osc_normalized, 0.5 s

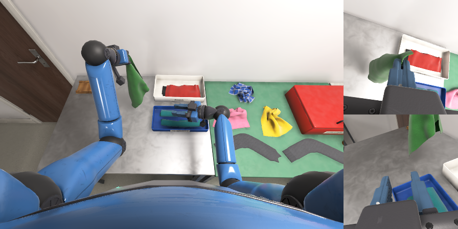R 505 -20 225, 28 91 -31, 96 -29 0, 34. L 639 201 418, 68 -12 -72, 3 -98 19, 2. Base. Head 0 60. Camera 97 0 891, 50 0 -87, 0 -100 0

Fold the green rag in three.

[0.000, 0.000, 0.000, 0.000, 0.000, 0.000, 0.28, -0.120, 0.045, 0.043, 0.190, -0.355, 0.049, 1.00, 0.000, 0.000, 0.000, 0.000, 0.000]
